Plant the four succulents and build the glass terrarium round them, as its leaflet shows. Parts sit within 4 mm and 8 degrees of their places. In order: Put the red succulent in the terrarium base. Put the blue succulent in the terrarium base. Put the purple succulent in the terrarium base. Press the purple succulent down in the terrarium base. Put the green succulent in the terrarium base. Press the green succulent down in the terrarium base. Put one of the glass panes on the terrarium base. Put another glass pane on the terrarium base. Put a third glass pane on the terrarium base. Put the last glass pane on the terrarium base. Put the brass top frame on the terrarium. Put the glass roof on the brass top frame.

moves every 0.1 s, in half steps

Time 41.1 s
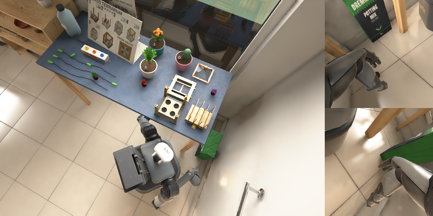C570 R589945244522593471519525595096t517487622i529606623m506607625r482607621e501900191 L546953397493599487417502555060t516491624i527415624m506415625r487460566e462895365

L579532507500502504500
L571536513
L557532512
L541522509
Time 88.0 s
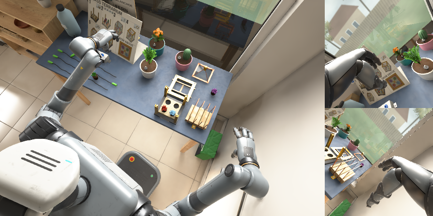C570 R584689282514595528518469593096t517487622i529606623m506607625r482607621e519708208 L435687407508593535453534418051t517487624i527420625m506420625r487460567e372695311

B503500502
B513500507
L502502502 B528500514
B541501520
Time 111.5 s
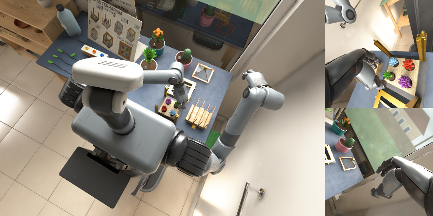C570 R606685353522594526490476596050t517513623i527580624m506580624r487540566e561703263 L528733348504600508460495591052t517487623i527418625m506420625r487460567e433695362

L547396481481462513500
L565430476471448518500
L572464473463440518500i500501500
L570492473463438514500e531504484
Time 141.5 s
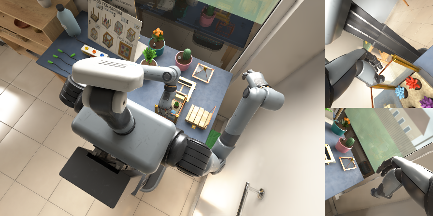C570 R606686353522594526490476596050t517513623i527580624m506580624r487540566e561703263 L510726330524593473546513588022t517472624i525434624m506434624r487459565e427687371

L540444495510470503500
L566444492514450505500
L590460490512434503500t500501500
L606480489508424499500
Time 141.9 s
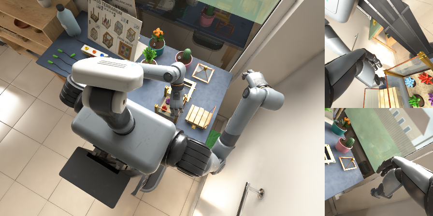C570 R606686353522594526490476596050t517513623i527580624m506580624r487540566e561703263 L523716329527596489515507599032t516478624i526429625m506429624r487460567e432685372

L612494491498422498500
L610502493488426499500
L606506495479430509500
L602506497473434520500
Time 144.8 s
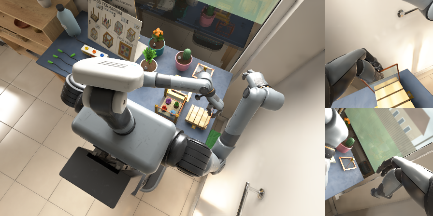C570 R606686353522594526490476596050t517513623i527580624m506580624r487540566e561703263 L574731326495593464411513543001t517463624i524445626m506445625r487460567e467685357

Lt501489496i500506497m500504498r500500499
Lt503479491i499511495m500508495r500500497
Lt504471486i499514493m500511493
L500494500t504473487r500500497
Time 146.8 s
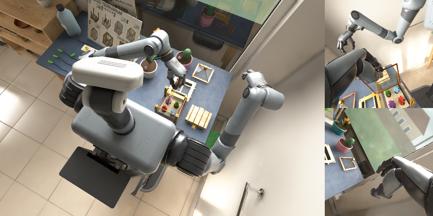C570 R606686353522594526490475596050t517513623i527580624m506580624r487540566e561703263 L514686349498593464411515543000t516460623i524446625m506447624r486457556e413680375

L420518529
L447522519498500502500
L475516512
hold
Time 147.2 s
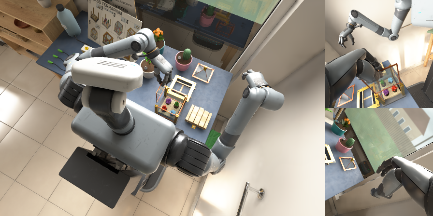C570 R606686353522594526490475596050t517513623i527580624m506580624r487540566e561703263 L501690354498593464411515543000t516460623i524446625m506447624r486457556e400679370

L500502500
hold
hold
hold
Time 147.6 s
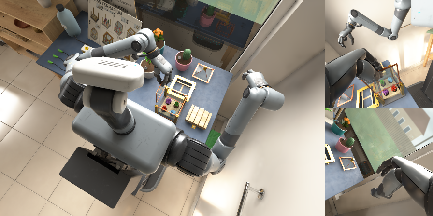C570 R606686353522594526490476596050t517513623i527580624m506580624r487540566e561703263 L501691354498593464411515543000t516460623i524446625m506447624r486457556e400679370

L500506498
L500512496
L498514496
L498514498
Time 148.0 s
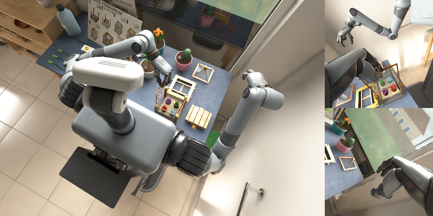C570 R606686353522594526490476596050t517513623i527580624m506580624r487540566e561703263 L501692353497593463411515543000t516460623i524446625m506447624r486457556e399680369

L500516500
L500518500
L500516500
L500514500
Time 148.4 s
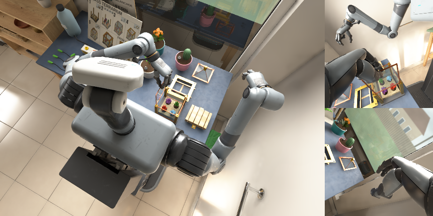C570 R606686353522594526490476596050t517513623i527580624m506580624r487540566e561703263 L501696353498593463411515543000t516460623i524446625m506447624r486457556e399681368

L500510500
L500508500
hold
hold
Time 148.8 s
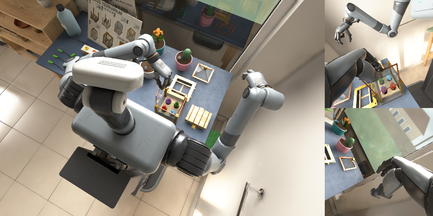C570 R606686353522594526490476596050t517513623i527580624m506580624r487540566e561703263 L501698353498593463411515543000t516460623i524446625m506447624r486457556e399682367

hold
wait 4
L500518500
L500540500
L500558498
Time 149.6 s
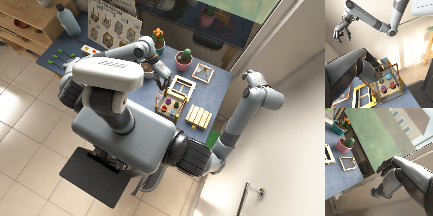C570 R606686353522594526490476596050t517513623i527580624m506580624r487540566e561703263 L501701353498593464411515543000t516460623i524446625m506447624r486457556e398683366

L500568498
L500572500
L500572500
L500570500t505474488i499517492
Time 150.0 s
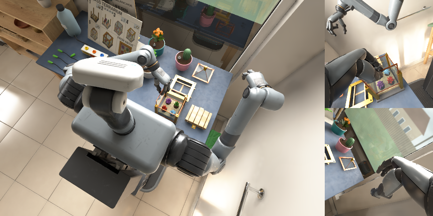C570 R606686353522594526490476596050t517513623i527580624m506580624r487540566e561703263 L502717353498593463411515543000t516460623i524446625m506447624r486457556e397686362

L500564500500498498500
L500550500
L500534498
L500516500
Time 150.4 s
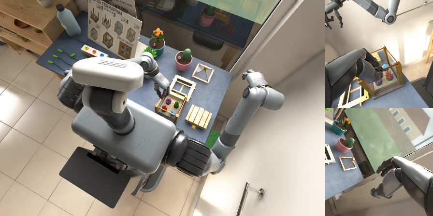C570 R606686353522594526490476596050t517513623i527580624m506580624r487540566e561703263 L502728353499593463411516542000t517460623i524446625m506447624r486457556e397689359

L500504500
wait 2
Lt502486495i499509497m500506497
L500498500t501500500i500501500m500501500
Lt500501500i500499500m500499500
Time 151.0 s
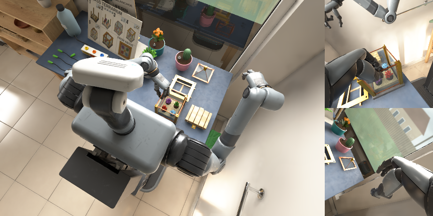C570 R606686353522594526490476596050t517513623i527580624m506580624r487540566e561703263 L502729353499593463411516542000t517462624i524446625m506446625r486457556e397689359

L500498500t500501500i500498500m500498500
Lt500501499i500498499m500498499
Lt500502499i500497499m500497499
Lt500508500i501491500m500492500r500502504
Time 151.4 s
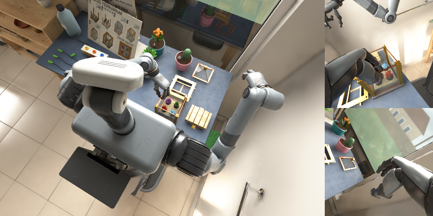C570 R606686353522594526490476596050t517513623i527580624m506580624r487540566e561703263 L502729353499593463411516542004t516464623i524443624m506443624r486457556e397689359

Li501492500r500503506
Lm500494501r500502507
R496504502500498500500t500499500i500501500m500501500 L498492500t500502500r500501506
R482520507498492500500 L496472504r500500505
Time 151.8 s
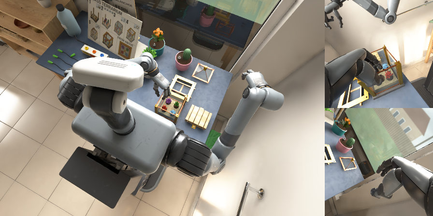C570 R605686353522594526489476596051t517513623i527580624m506581624r487540566e561703262 L502728353499593463411516542018t516470623i525436624m506436625r487460564e397689359

R465540514496482500500 L493454516502494498500
R447560523494470500500 L481442539506486496500
R434574530494462496500e478510493 L466442564508478493500e457476491
R424586535496458494500 L454450589511470491500e445474480
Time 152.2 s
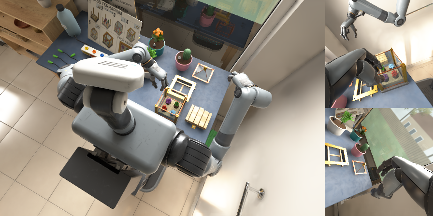C570 R593700359517595527466480592052t517512623i527581624m506581624r487540566e558705261 L497716364507594468407517532018t516470623i525436624m506436625r487460566e391685359

R418590537497456492500 L447458606517462489500
R420590537495454492500 L443462610521460491500
R420592535492454495500 L441464610522460493500
R422592537488456499500 L441466608522460493500
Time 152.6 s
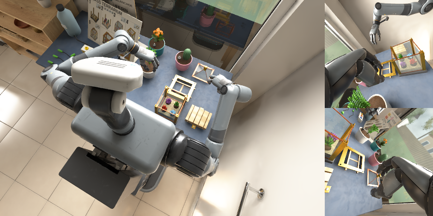C570 R576720367513595527436487576052t517512623i527581624m506581624r487540566e555706260 L485708388520597487402521506018t516470623i525436624m506436625r487460566e379678353

R422592539480458501500e507498546 L441468608522458495500
R423590541472458504500e511492569 L437470608520454497500
R423588541468458504500e511486581 L433472609518452497500e478494471
R432584536468462500500 L431474605516450497500
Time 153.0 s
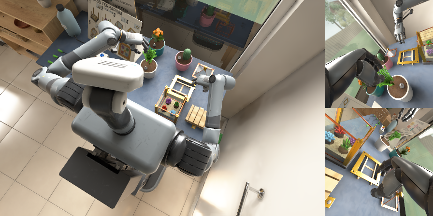C570 R559740375505600509416499554052t517512623i527581624m506581624r487540566e557704274 L471701412524597508406525476018t516470623i525436624m506436625r487460566e372675347

R446574528474470498500 L426474599512446495500
R463556516484480499500 L420470593508442495500
R478536507492490501500 L416468588506438496500
R492516503498496500500 L409466578506432496500e507526480
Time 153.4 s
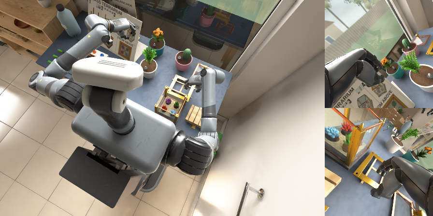C570 R552751378505600498409506542052t517512623i527581624m506581624r487540566e557701286 L454695433520595523426530440018t516470623i525436624m506436625r487460566e370676343

L408464568506428498500e515534481
L413468554506432500500
L427472543506442504500
L446480530504456506500
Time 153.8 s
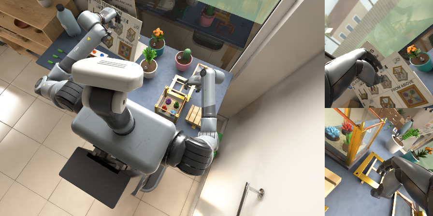C570 R552751378505600498409506541052t517512623i527581624m506581624r487540566e557701286 L435688445507594533460533414018t516470623i525436624m506436625r487460566e373681340

L467488516504470506500
L486496507
hold
hold
hold
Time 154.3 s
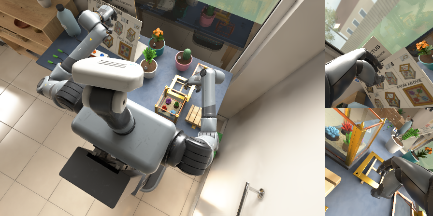C570 R552751379505600498409505542052t517512623i527581624m506581624r487540566e557701286 L432687446502594535468534412018t516470623i525436624m506436625r487460566e374683341

R502512500t500504500i500496500m500496500
R502524500t500505500i500495500m500495500
R500532500t500505500
R500536500t500504500i500496500m500495500
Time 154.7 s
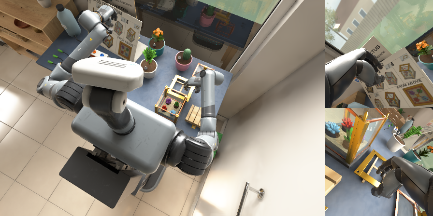C570 R552756379505600498409505541044t517516623i526577624m506577624r487540566e556701286 L432687446502594535468534412018t516470623i525436624m506436625r487460566e374683341

R500532500t500504500i500496500m500495500
R500522500i500496500
Rt500504500i500497500
R500502500t500502500i500499500
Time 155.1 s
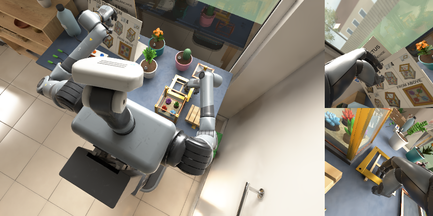C570 R552761379505600498409505542036t517520623i526572624m506572624r487540566e555701287 L432687446502594535468534412018t516470623i525436624m506436625r487460566e374683341

Rt500507499i500497500m500496499r500500498
Rt499500500i500501500m500499500r500500501
Rt500505500i500497500m500497500r500500499
Rt500498501i500501501m500502501r500500501
Rt500501500i500498500m500498500
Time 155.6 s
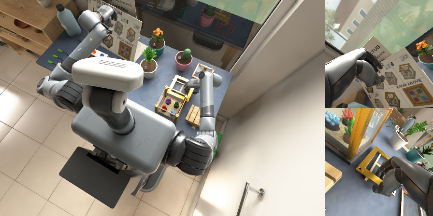C570 R552761379505600498409505541030t517524624i526571625m506570625r487540566e555701287 L432687446502594535468534412018t516470623i525436624m506436625r487460566e374683341

Rt500504500i500495500m500495500
Ri499494500m500495500
Rm500495500
Rt500504500i500495500m500495500
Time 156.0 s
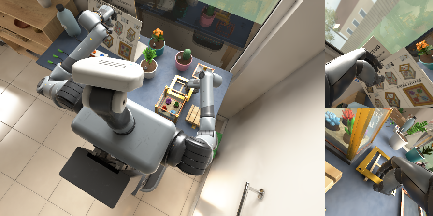C570 R552761379505600498409505541020t517528623i525565625m506565625r487540566e555701287 L432687446502594535468534412018t516470623i525436624m506436625r487460566e374683341

Ri499494500m500495500
Rt500504500i499494500m500501500
Rt501509498i500495499m500496498r500500499
R502500500t502520493i499491496m500491495r500500497
